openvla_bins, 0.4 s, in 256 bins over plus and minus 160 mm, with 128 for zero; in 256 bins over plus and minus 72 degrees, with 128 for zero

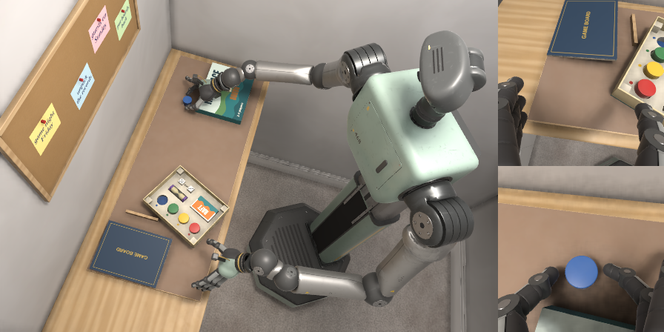R -253 -277 1640, -80 28 53, -2 -90 44, 53, tips 0 -36 145, 23 98 133, 0 34 147, -23 102 129. L -141 319 1273, -79 17 59, 16 -87 47, 126, tips 0 75 145, 23 -74 147, 0 -74 147, -23 -74 146. Base. Camera 1408, 14 -44 -89

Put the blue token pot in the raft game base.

128 129 128 128 128 128 85 128 134 128 128 128 128 128 122 128 128 128 128 128 128 128 128 128 128 255 128 128 128 128 128 128 128 128 128 128 128 128 128 128 128
